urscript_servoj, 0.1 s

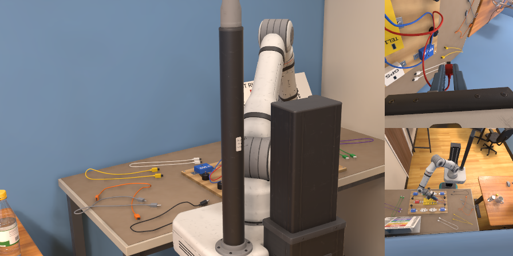R joints 47 40 103 55 80 -85, 508 -214 986, 34 80 -49, -29 58 76, 14. Torso joints 514. Base. Camera -1044 737 1576, 85 -43 -29, -46 -89 -3
servoj([0.8135, 0.6982, 1.7931, 0.9527, 1.3930, -1.4868])
rq_move(223)
set_torso([0.514])
set_base([0.000, 0.000, 0.0000])

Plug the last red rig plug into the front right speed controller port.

servoj([0.8697, 0.7216, 1.6951, 0.8378, 1.4348, -1.7062])
rq_move(255)
